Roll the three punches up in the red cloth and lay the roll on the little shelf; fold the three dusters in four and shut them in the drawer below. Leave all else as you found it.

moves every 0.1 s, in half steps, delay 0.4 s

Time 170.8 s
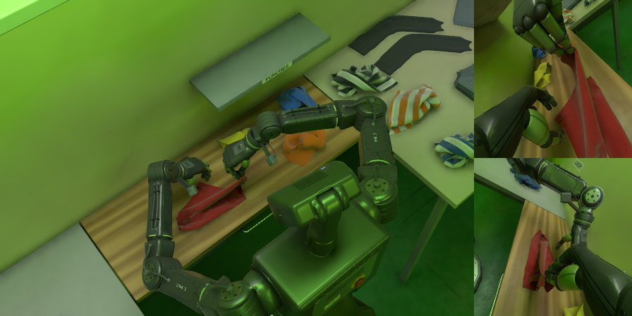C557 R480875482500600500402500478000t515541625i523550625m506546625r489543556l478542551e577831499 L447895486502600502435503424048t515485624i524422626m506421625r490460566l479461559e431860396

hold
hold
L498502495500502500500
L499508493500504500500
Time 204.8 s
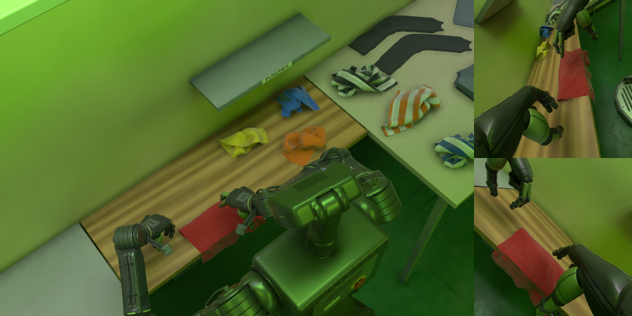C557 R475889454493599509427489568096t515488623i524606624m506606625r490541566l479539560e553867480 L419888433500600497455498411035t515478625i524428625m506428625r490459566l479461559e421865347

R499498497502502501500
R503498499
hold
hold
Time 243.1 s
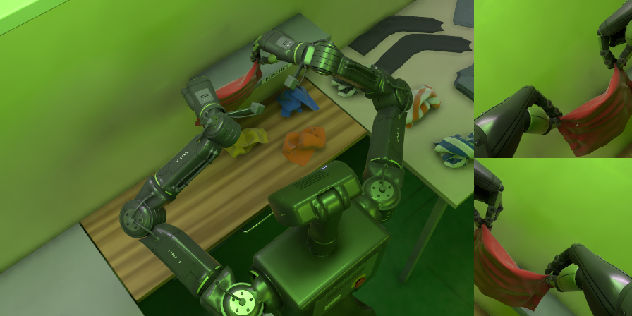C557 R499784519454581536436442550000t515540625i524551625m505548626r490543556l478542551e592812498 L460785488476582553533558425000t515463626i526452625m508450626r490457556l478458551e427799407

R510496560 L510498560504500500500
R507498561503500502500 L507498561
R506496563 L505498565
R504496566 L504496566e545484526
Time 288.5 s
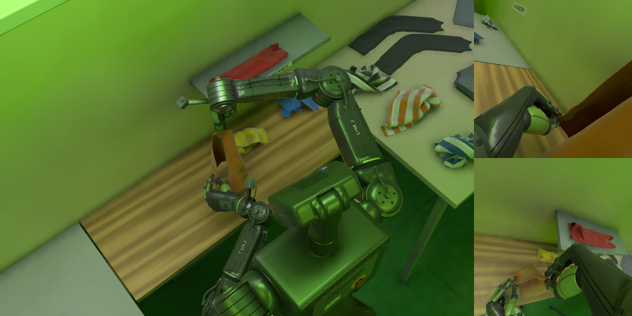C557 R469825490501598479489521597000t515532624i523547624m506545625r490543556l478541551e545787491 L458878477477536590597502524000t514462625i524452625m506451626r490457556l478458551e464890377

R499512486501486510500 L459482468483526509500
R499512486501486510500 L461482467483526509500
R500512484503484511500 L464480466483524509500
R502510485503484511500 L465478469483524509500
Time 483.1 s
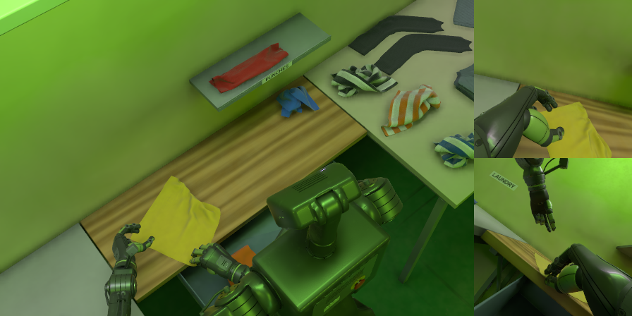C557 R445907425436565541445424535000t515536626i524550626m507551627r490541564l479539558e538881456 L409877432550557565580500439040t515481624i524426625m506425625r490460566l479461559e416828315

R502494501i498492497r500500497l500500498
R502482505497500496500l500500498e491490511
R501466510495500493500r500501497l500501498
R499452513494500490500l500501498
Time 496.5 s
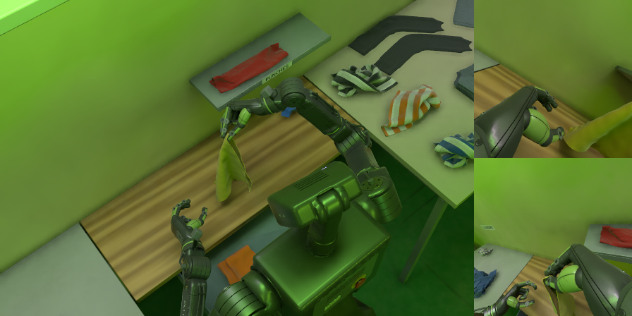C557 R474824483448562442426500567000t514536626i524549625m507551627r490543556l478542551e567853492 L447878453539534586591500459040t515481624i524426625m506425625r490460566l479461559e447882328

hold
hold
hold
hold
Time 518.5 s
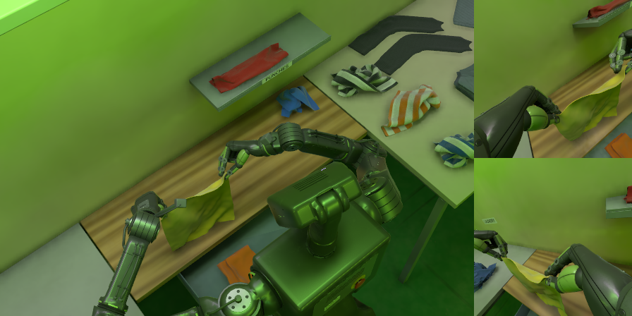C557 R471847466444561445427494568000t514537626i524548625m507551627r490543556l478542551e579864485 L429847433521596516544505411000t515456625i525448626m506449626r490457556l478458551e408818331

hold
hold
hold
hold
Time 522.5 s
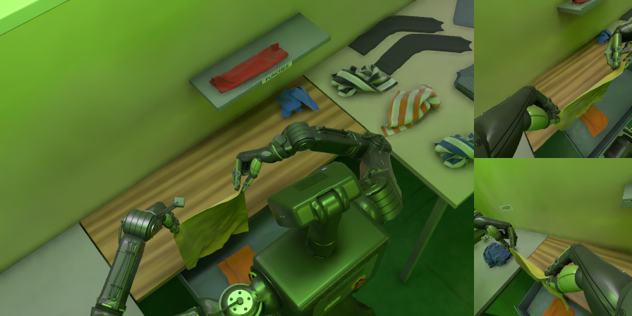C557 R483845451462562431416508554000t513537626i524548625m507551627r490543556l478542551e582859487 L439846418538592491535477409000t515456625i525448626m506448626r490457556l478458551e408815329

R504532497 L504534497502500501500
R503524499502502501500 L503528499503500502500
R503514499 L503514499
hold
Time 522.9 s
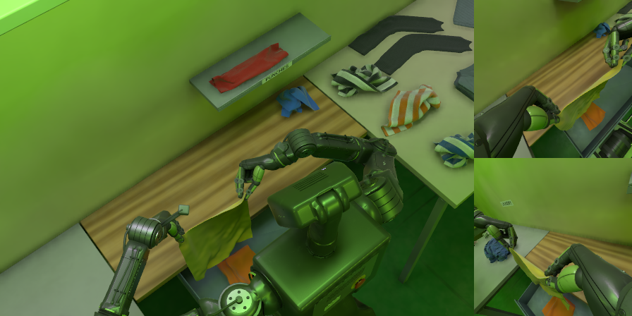C557 R484853449461561431416507554000t513537626i524548625m507551627r490543556l478542551e587863484 L441853416538592490535476409000t515456625i525448626m506448626r490457556l478458551e409817327

hold
L501498498
hold
L503498499
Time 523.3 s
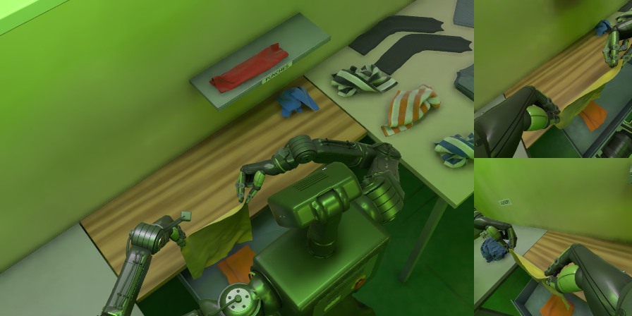C557 R484857449461562432417507555000t513537626i524548625m507551627r490543556l478542551e589864482 L441857416538592491535477409000t515456625i525448626m506448626r490457556l478458551e410818325

hold
hold
hold
hold
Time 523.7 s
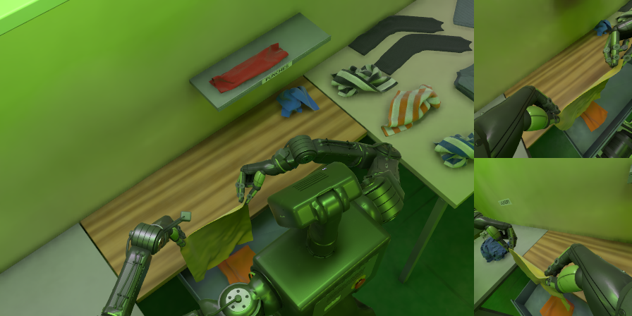C557 R484856449461562432417507555000t513537626i524548625m507551627r490543556l478542551e589864482 L441857416538592491535477409000t515456625i525448626m506448626r490457556l478458551e410818325

hold
hold
hold
hold
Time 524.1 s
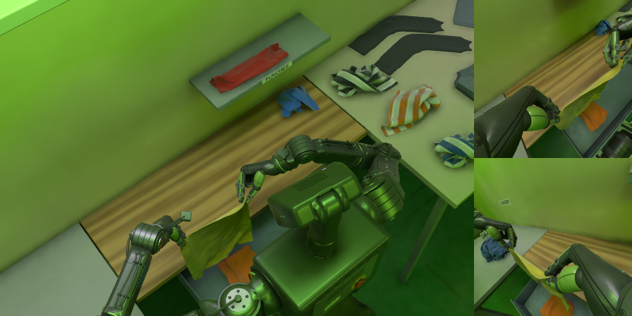C557 R484856449461562432417507555000t513537626i524548625m507551627r490543556l478542551e589864482 L441857416538592491535477409000t515456625i525448626m506448626r490457556l478458551e410818325

hold
hold
hold
hold
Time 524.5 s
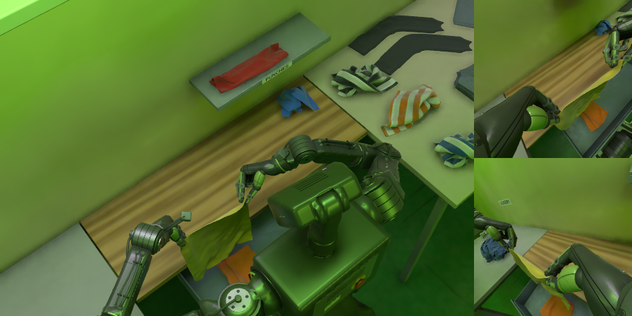C557 R484856449461562432417507555000t513537626i524548625m507551627r490543556l478542551e589864482 L441857416538592491535477409000t515456625i525448626m506448626r490457556l478458551e410818325

hold
hold
hold
hold
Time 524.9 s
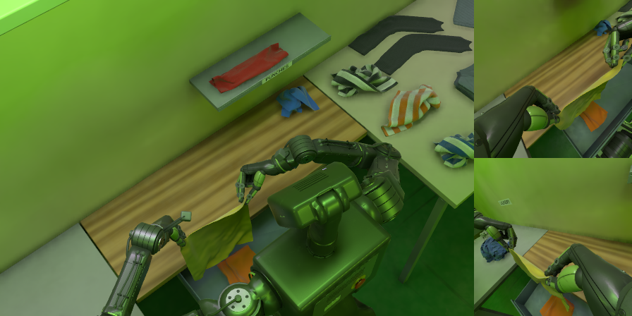C557 R484856449461562432417507555000t513537626i524548625m507551627r490543556l478542551e589864482 L441857416538592491535477409000t515456625i525448626m506448626r490457556l478458551e410818325

hold
hold
R499512502 L500512500502498501500
R498526503499502502500 L498526503505498503500
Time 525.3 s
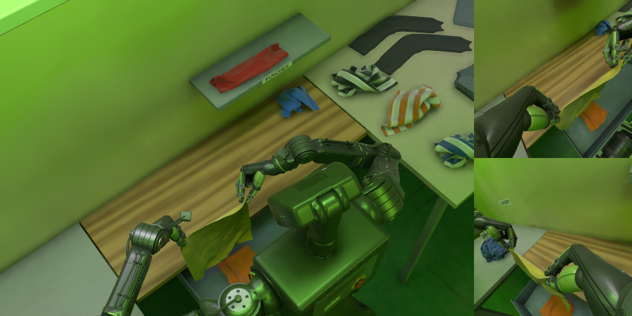C557 R484856449461562432417507555000t513537626i524548625m507551627r490543556l478542551e589864482 L441857416538592491535477409000t515456625i525448626m506448626r490457556l478458551e410818325

R495536509501502503500 L495536509509496505500
R492540514502504501500 L490540513511496504500
R486540520502504501500 L487538518511496504500
R481536526503504504500 L482534524509496505500
R478532531503506504500 L478532531509496505500
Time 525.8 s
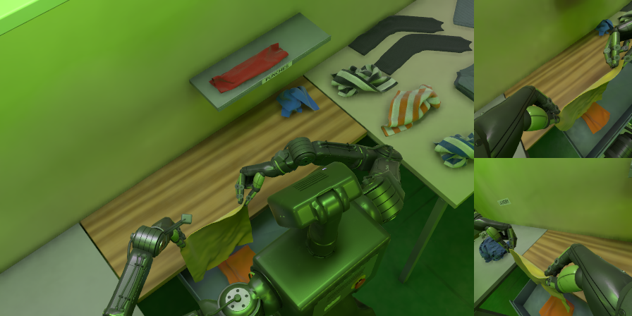C557 R483861451459561432417506555000t513537626i524548625m507551627r490543556l478542551e591866480 L440862417536593495537481409000t515456625i525448626m506448626r490457556l478458551e410819324

R477530533503506504500 L474530534510496506500
R477528533503506504500 L475528532509496505500
R475526532 L477524533509498505500
R474524534503504502500 L477522533509498505500
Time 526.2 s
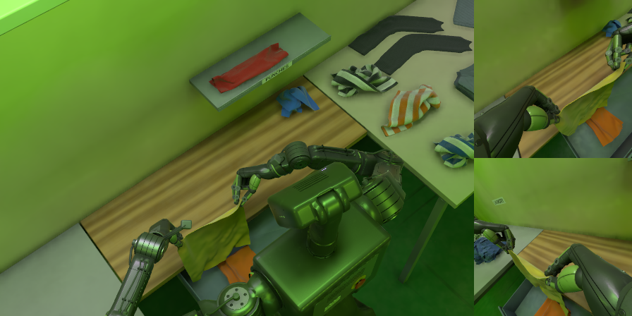C557 R479869456456562435419504558000t513537626i524548625m507551627r490543556l478542551e591869477 L436870423533594503540489409000t515456625i525448626m506449626r490457556l478458551e410821325

R475522536503504504500 L474522534507498504500e493506521
R476524535503504504500 L474522534507496504500
R476522535503504502500 L473520535507496504500
R474520534502504501500 L476522535507498504500
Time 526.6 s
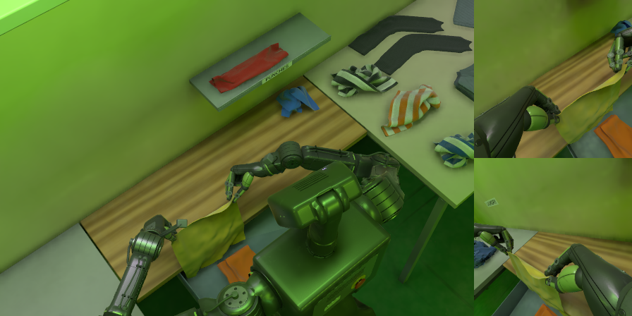C557 R473876464453562437420501561000t513537626i524548625m507551627r490543556l478542551e588871477 L430877430530595509542495409000t515456625i525448626m506449626r490457556l478458551e409825329

R473520535501504503500 L473520535507498504500
R475522536503506504500 L473518535507496504500
R473520535503506504500 L473518535507496504500
R473518535503506502500 L473518535507498504500
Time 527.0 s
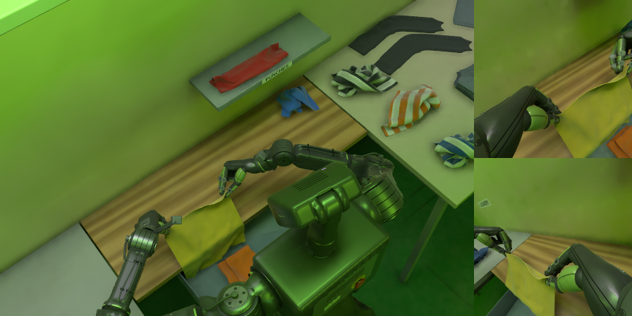C557 R467881471451562439422499562000t513537626i524548625m507551627r490543556l478542551e584872477 L424882438528595514543501410000t515456625i525449626m506449626r490457556l478458551e407827335

R473518535503504502500 L473518535507498504500
R475520536503504504500 L475518536505498503500
R475518536503506504500 L475516536505498503500
R475518536503506504500 L472516537505498503500
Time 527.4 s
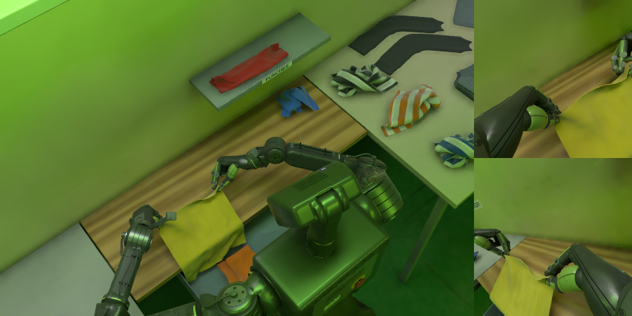C557 R461885480447562442424497565000t513537626i524548625m507551627r490543556l478542551e578873477 L417886446525595519545506411000t515456625i525449626m506449626r490457556l478458551e407830340

R472516537503506504500 L472516537505498503500
R472516537503506502500 L472516537505498503500e499508534
R472516537503504502500 L472516537505498503500e501510535
R473516535503504504500 L472514537505498503500e502510538
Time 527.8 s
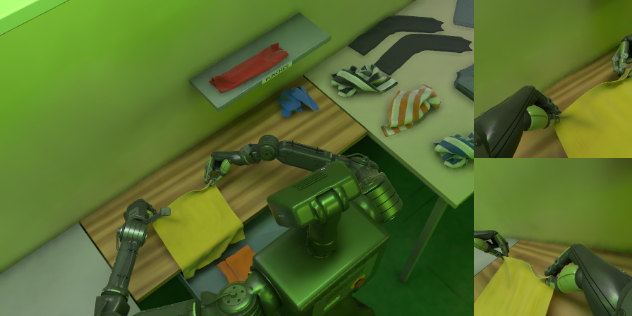C557 R455890488444561444427494568000t513537626i524548625m507551627r490543556l478542551e572874477 L411891454523595522546510412000t515456625i525449626m506449626r490457556l478458551e406834347

R474514538503506504500 L475514536507498504500e503512536
R475516536503506502500 L472514537507498504500
R473514535503506504500 L473514535505498503500
R475512532503504504500 L475512532505498503500
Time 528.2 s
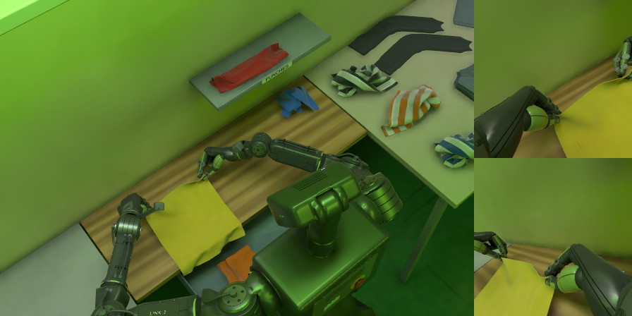C557 R448894496441561447429491570000t513537626i524548625m507551627r490543556l478542551e565873477 L404895463522594526547513413000t515456625i525449626m506449626r490457556l478458551e407836355

R479510529503504502500 L480510528
R485508523 L485506523503498502500
R489504515 L490502517503498502500
R496500507499502502500 L496500507
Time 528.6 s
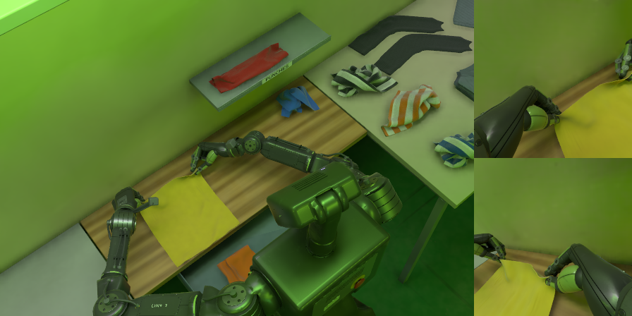C557 R442897504438560450431489572000t513537626i524548625m507551627r490543556l478542551e557873477 L398898471520593530547518414000t515456625i525449626m506449626r490457556l478458551e407838362

hold
R503498499 L503498499
hold
hold
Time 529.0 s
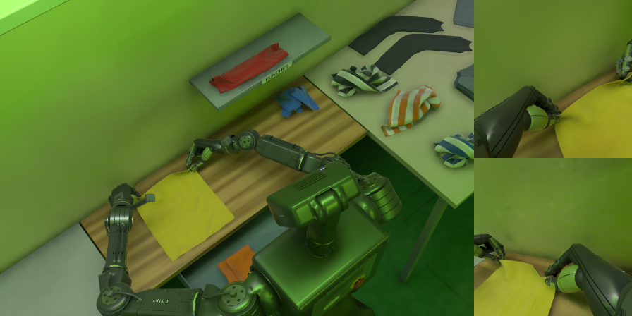C557 R439899508437560452433488573000t513537626i524548625m507551627r490543556l478542551e552872476 L395900475519593532548520414000t515456625i525449626m506449626r490457556l478458551e408839366

hold
R503498499
R503498502
hold
R503496499
hold
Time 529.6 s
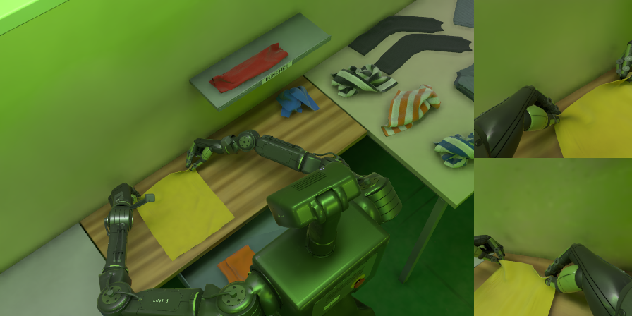C557 R439899508436560452433488573000t513537626i524548625m507551627r490543556l478542551e552872476 L395900475518593532548520415000t515456625i525449626m506449626r490457556l478458551e408839366

hold
hold
R507484492505498498500 L507484492503500502500
R511470485510496499500 L512472486504498505500
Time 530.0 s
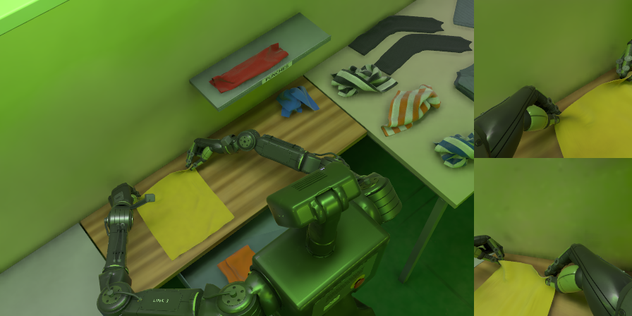C557 R439899508436560452433488573000t513537626i524548625m507551627r490543556l478542551e552872476 L395900475518593532548520415000t515456625i525449626m506449626r490457556l478458551e408839366

R517460478514494499500 L519462479506498506500
R523458472517494498500 L523460472509498505500
R524464470517494498500 L525468468509498505500
R523472467516492500500 L526476466510500506500
R526482462518490501500 L527484465509500508500
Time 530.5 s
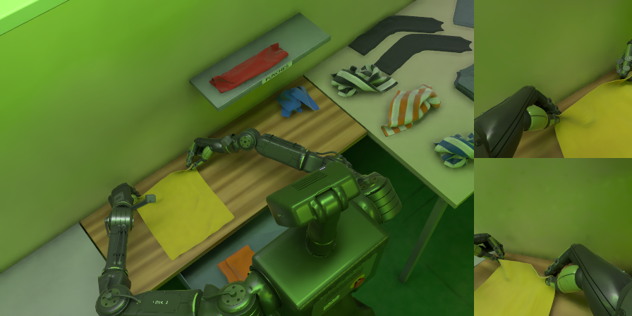C557 R440895507438563454432485571000t514537626i524548625m507551627r490543556l478542551e556871478 L396896473516593534548523415000t515456625i525449626m506449626r490457556l478458551e408839361

R530488459517490503500 L529490461508500507500
R533490457517490503500e539502499 L532492459509502505500
R533490454517490503500 L533494457509502505500
R533492454515490502500 L533494457508500507500
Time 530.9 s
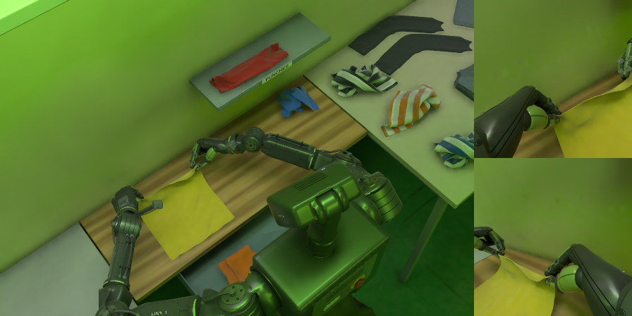C557 R445889500441569459428477565000t514537626i524548625m507551627r490543556l478542551e564872479 L401890466512591541548531418000t515456625i525449626m506449626r490457556l478458551e408841350

R533494454514490503500 L533496457508500507500
R531496458516490504500 L533498457509502505500
R530498459516490504500 L532500459509502505500
R529504461516490504500 L530504459509502505500e515504458
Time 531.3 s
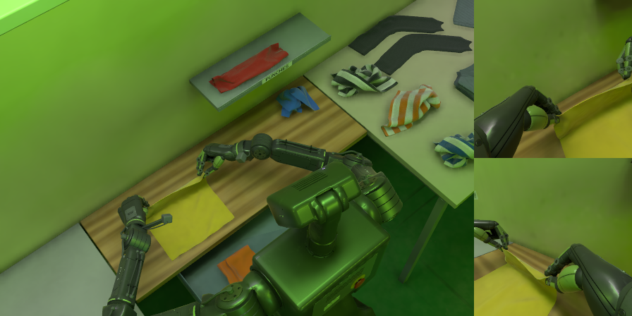C557 R451888491442574465424468556000t514537626i524549625m507551627r490543556l478542551e572873478 L407889458508588546546538419000t515456625i525449626m506449626r490457556l478458551e410844340

R528510463516492504500 L529510461508502507500e515504460
R527518465515492506500 L529518461508504507500i497508497
R527522465515490506500 L529526461507504504500
R526526466517490507500 L528530463507502504500
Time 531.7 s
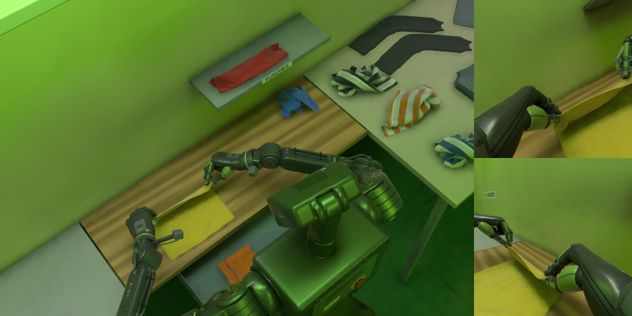C557 R458887482443576470421459547000t514537626i524549625m507551627r490543556l478542551e580874476 L414888449504586551543545422000t515456625i525449626m506449626r490457556l478458551e414845329

R523526467517490507500 L527530465508502507500
R524528465513490505500 L526530466508504507500
R525528468513492505500 L522530469506504506500
R523528472510492506500 L520530472
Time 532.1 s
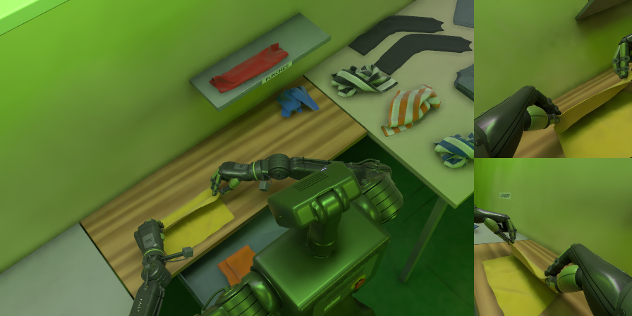C557 R463892475442577475420451536000t514537626i524549625m507551627r490543556l478542551e587876472 L420893441502583556540551423000t515456625i524449626m506449626r490457556l478458551e419848321

R518526476508494507500 L517528478503502502500
R514522483506496506500 L513522482503502502500
R512516486505496503500 L510516487
R507508492 L506506494501502503500
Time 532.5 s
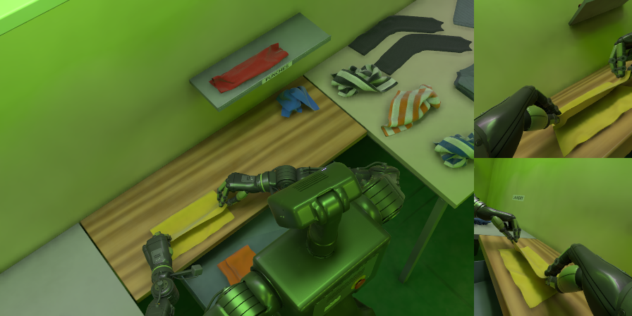C557 R468898468440577480421445525000t514537626i524549625m507551627r490543556l478542551e592876470 L425900434500580560535556425000t515456625i524449626m506449626r490457556l478458551e426854314

hold
L502500501500500500500
R502498501
hold
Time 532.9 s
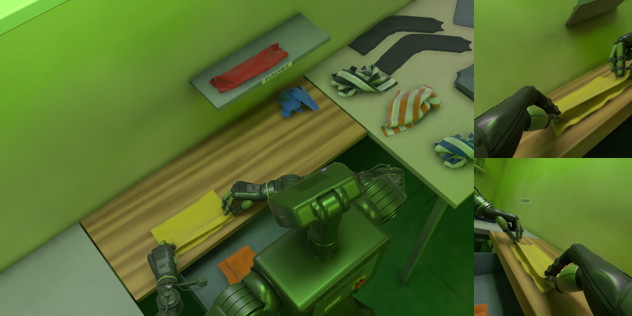C557 R470903464438576481422441520000t514537626i524549625m507551627r490543556l478542551e594876469 L427904431500579561534557425000t515456625i524449626m506449626r490457556l478458551e431858311

L501498498
R498498503 L506498494
R497500505 L508500491
R498500503
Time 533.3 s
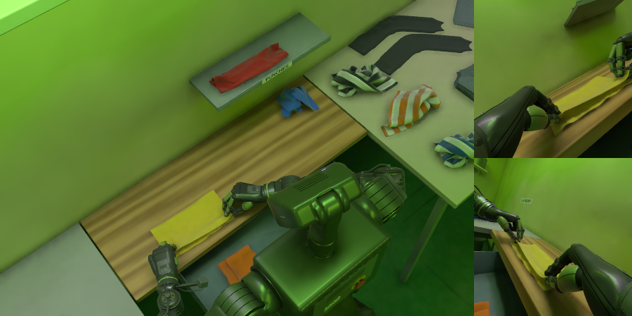C557 R470903464438576481422441520000t514537626i524549625m507551627r490543556l478542551e594876469 L427904431500579561534558425000t515456625i524449626m506449626r490457556l478458551e432858311

L504498497
hold
hold
R499494502 L499494502
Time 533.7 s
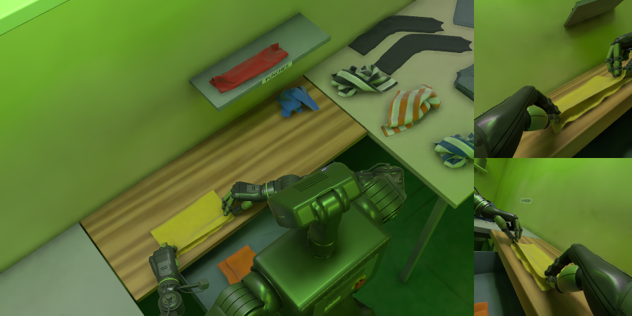C557 R470903465438576481422441520000t514537626i524549625m507551627r490543556l478542551e594875470 L428905429500579561534558425000t515456625i524449626m506449626r490457556l478458551e433858310

R497490501t502513495i499499499m499497496r500499502l500499501 L498488503t501491497i499502499m500502498r500501502l500501501
R495488502t501498498i501511502m500510499r500499504l501499503 L500486504t501508499i500487501m501490499r500502506l501501503
R495488502t501488499i501518501m499515500r500498508l501497506 L501488503t501515499i501483500m501485499r500503507l501502507
Rt501485500i501520501m500518500r500499505l501498507 Lt500522499i500485500m501482500r500501507l500501504
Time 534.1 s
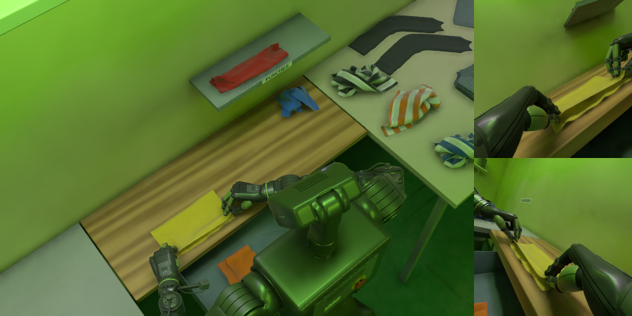C557 R470903465438576481421441520000t514537626i524549625m507551627r490543556l478542551e593875470 L428904429500579561534558425000t515456625i524449626m506449626r490457556l478458551e432858310

Rt500488500i500514499 L501496498t499516500i499490499m500489500
R509498500t500495500i499507499r500500502l500500502 L500498491i499496499r500500502l500500502
R518496501t500499500m500501500r500500502l500500501 L497498485t500502500m500499500r500500502e501488489
R522496501r500500502 L496496482e503488486
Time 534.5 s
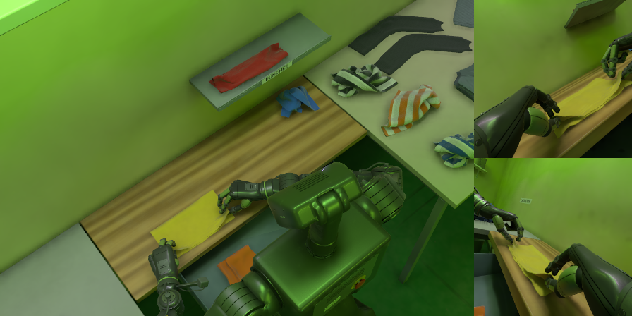C557 R468901466438576481421441520022t515528625i524563627m506565626r490540563l479539557e592875470 L428902430500579561534558425020t516469624i525433626m507434625r490460563l479461557e431856310

R521498503r500500502 L496496482l500500501
R520498502 L499498481
R521496503 L498496478
R528490504 L498490476l501500501
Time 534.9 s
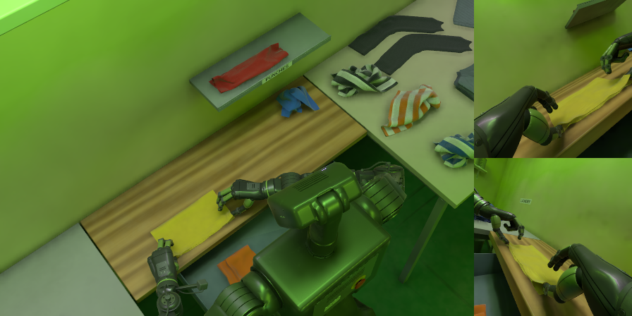C557 R471901466438576481421441520033t515523625i523570626m506571625r490540565l479539559e595874471 L427902427500579561533558425033t515477624i524429625m507429625r490460566l478461558e431855308

R533486507 L496486470
R533484507 L495484468
R531484506 L497486469
R521490503 L499490481
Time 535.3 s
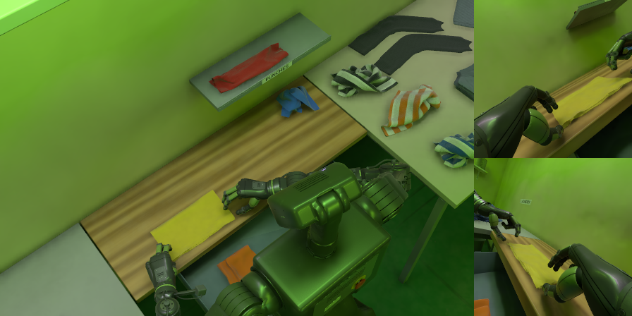C557 R476900466438576481421441520032t515523625i523570626m506570625r490540566l479539559e600871472 L426901423500579561533558425033t515477624i524429625m507429625r490460566l478461559e434853304

hold
hold
hold
hold
